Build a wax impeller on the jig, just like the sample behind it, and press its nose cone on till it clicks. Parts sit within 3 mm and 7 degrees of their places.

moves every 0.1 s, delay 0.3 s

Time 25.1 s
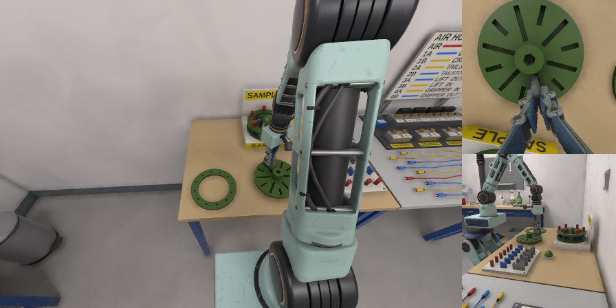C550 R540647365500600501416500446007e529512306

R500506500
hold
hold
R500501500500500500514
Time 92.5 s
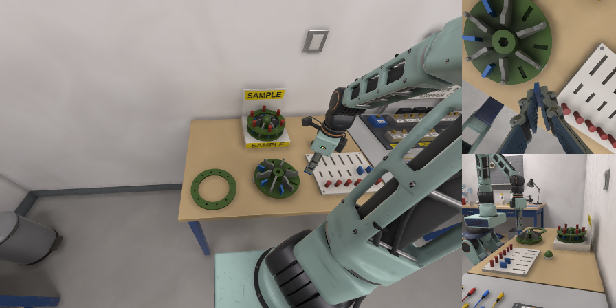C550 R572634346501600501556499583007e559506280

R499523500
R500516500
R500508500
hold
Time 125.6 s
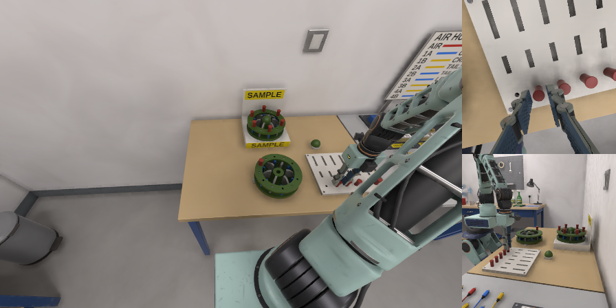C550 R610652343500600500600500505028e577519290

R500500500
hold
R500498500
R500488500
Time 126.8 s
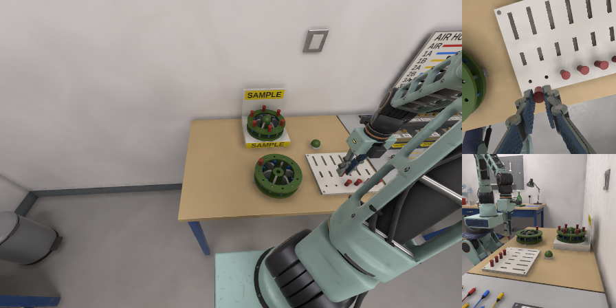C550 R602632343501600501600499505017e567510283

R442500499
R441500499
R440500499
R441500499
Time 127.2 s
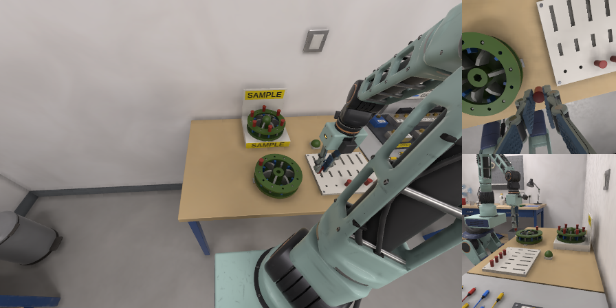C550 R578628343501600501600499505017e552504278

R441501499
R446503499
R451507500
R464512500
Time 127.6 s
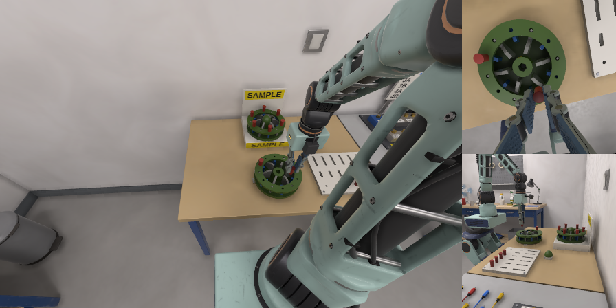C550 R552628342501600500600499505017e542501276

R477516500
R489516500
R496514500e509503511
R500508500
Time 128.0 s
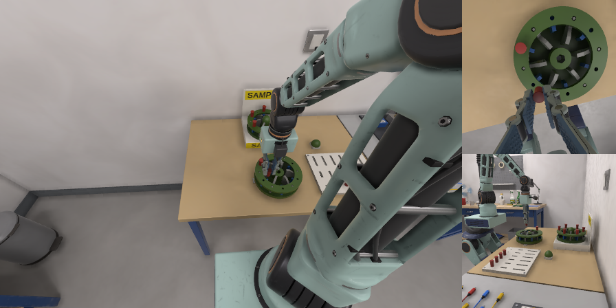C550 R533632342501600500600499505017e538501277

hold
hold
hold
R500505500
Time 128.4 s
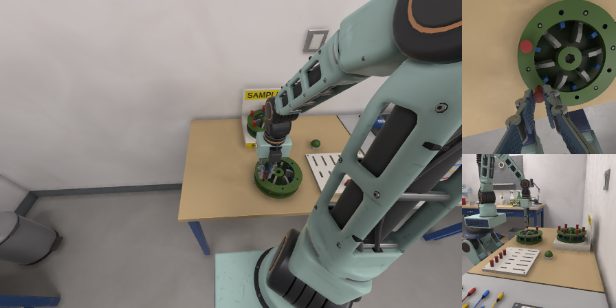C550 R531637342500600500600500505017e541503282

R500510500
R500511500
R500509500
hold
hold
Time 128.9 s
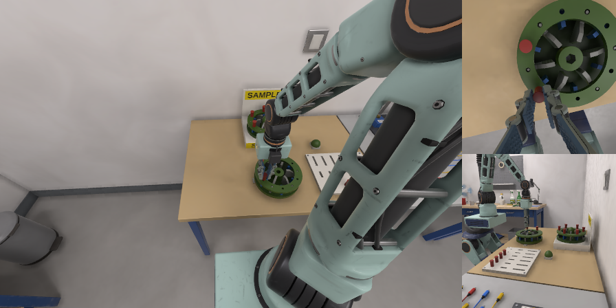C550 R531639342500600500600500505017e542503284

hold
R500502500500500500514
R500502500500500500511
hold
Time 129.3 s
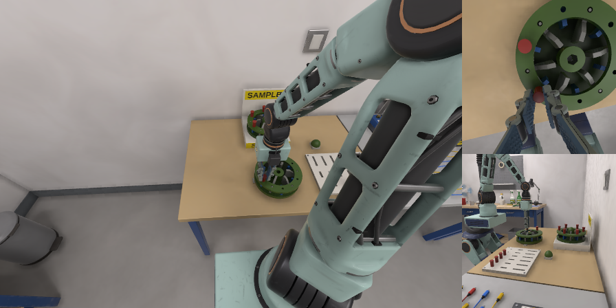C550 R531641342500600500600500505017e543504286

hold
R500494501
R500485501
R507481500
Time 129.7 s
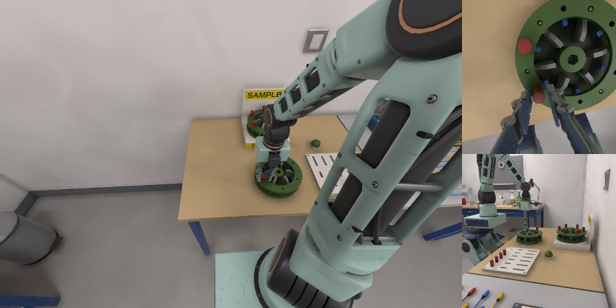C550 R531641342500600500600500505028e543504286

R520484500
R535490501
R550494501
R558497501
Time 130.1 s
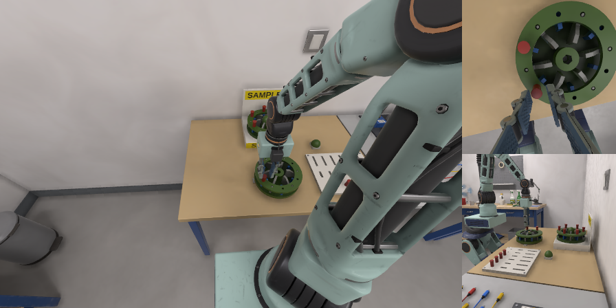C550 R534635342500600501600500505028e541503282

R561499501
R561500502
R560501501
R561500501e527507503
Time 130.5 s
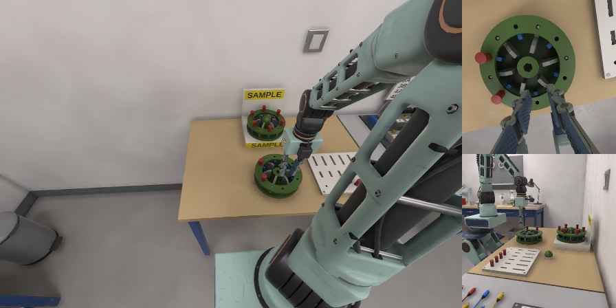C550 R555633343499600501600501505028e544502279

R561500501e529509503
R561500501e529510504
R559501502e528512505
R558504502e529514506
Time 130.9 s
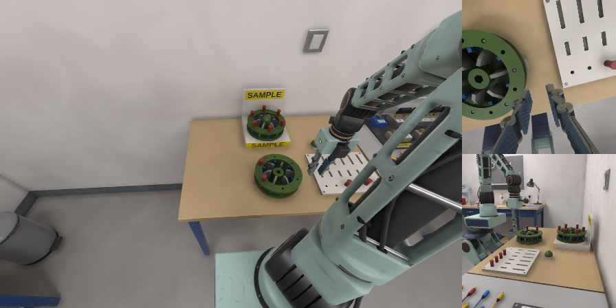C550 R582633343499600500600501505028e555505280

R556510501e531517507
R549518501
R532526501
R517527501
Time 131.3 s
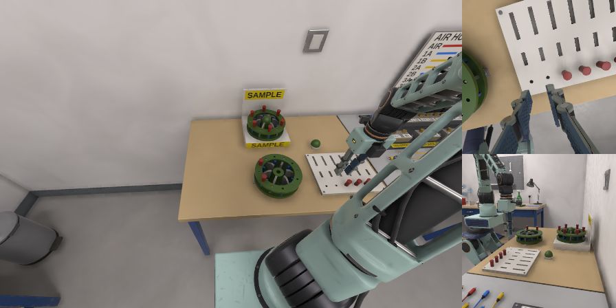C550 R608634343499600500600501505028e568511283

R506520501
R501512501
R499505500
hold
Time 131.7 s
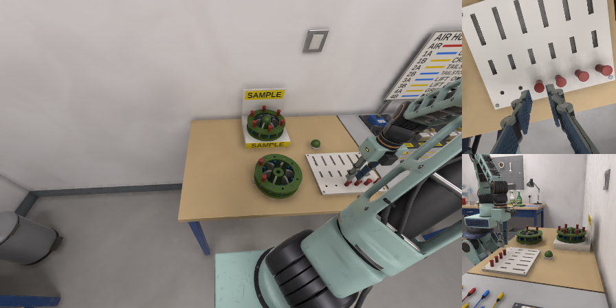C550 R620644343499600500600501505028e580519286

hold
hold
R500509500
R500517500
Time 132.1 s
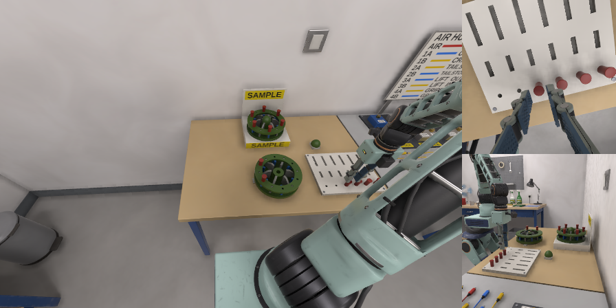C550 R620646343500600500600500505028e581520287

R500517500
R499511500500500500472
R499506500
hold
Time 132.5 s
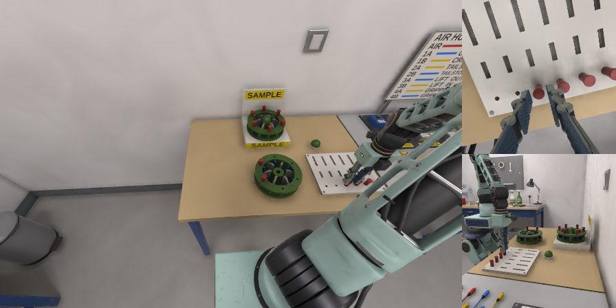C550 R620651343500600500600500505028e582522289

hold
hold
hold
R500497500
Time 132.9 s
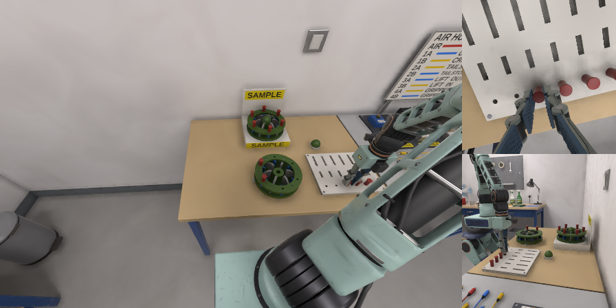C550 R620653343500600500600500505018e584523290

R500487500
R499474500
R495459499
R487451498500500500500
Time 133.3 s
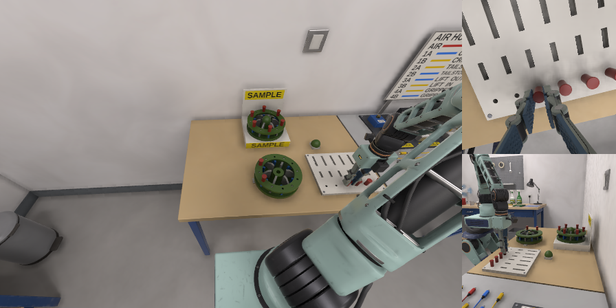C550 R620652343500600500600500505017e583523290

R471456495
R455469493
R444483492
R439493491
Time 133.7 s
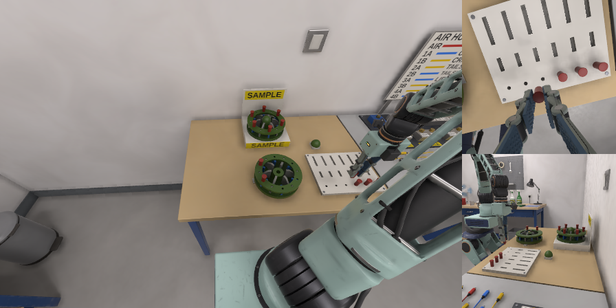C550 R616634343501600501600499505017e575515284

R439500490
R439501490
R437501490
R438501491
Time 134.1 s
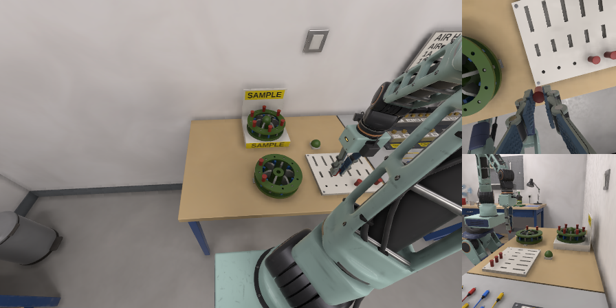C550 R592628339501600501600499505017e558505278

R440503491
R447505492
R458511493
R471516496
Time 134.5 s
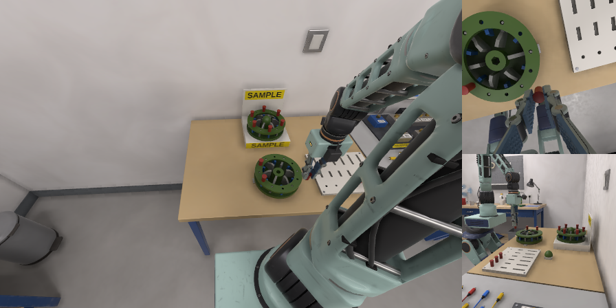C550 R565628335501600501600499505017e543501273

R487517499
R496515500
R500509500
R500503500
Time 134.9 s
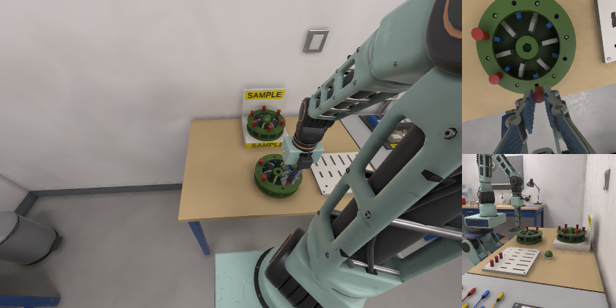C550 R549633333501600500600499505017e538500272

hold
hold
R500505500e507501502
R499509499500500501500
R500511499
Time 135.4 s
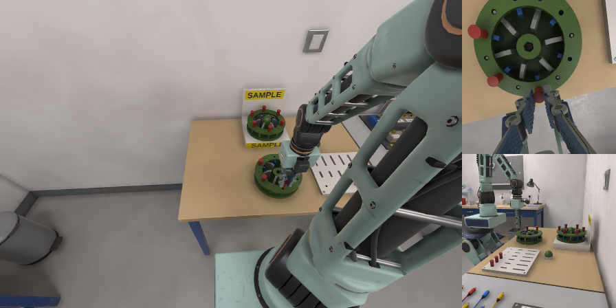C550 R549637333500600500600500505017e540501275

R500509500501500501500
R500505500
hold
hold
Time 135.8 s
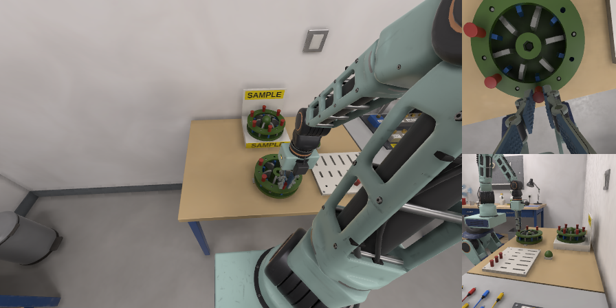C550 R548640333499600500600501505017e544502277

R500501500500500500515
R500501500500500500511
hold
hold
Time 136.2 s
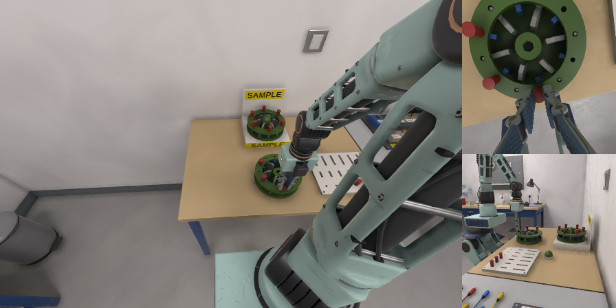C550 R549641333499600501600501505017e544502277

R500495500
R500487500
R506482501
R516484502
